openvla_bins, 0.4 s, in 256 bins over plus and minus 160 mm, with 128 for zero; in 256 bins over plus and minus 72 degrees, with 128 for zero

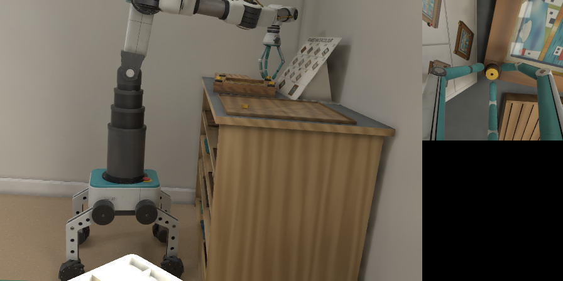R 273 -308 2013, -9 97 24, -93 -17 34, 39, tips 0 -26 200, 22 13 199, -23 14 199. Base. Camera 1016, 8 -97 -23

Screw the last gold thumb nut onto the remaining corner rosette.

128 113 121 128 127 128 57 128 128 128 128 128 128 128 127 129 128 128 128
